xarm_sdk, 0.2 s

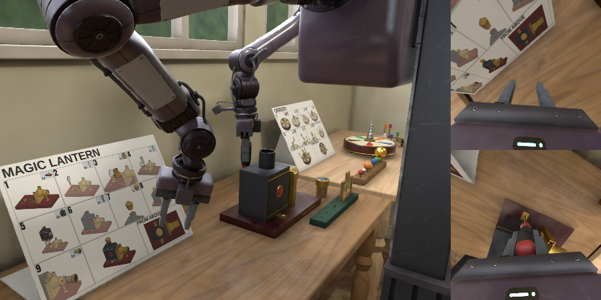R 422 -187 987, -4 -3 -100, 48 -88 0, 29. L 351 200 934, 32 -2 -95, -67 -71 -21, 44. Base. Camera -179 750 1292, 57 -78 -25, -81 -59 2
right.set_servo_cartesian([421.8, -187.1, 987.1, 179.7, 2.8, 28.8])
right.set_gripper_position(224)
left.set_servo_cartesian([351.2, 200.1, 933.9, -167.8, -13.9, -46.4])
left.set_gripper_position(344)
base.move(0.0, 0.0, 0.0)

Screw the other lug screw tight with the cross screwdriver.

right.set_servo_cartesian([422.0, -186.8, 986.5, 179.7, 2.8, 8.3])
right.set_gripper_position(0)
left.set_servo_cartesian([351.1, 200.1, 933.9, -167.8, -13.9, -46.4])
base.move(-0.1, -0.1, 0.0)
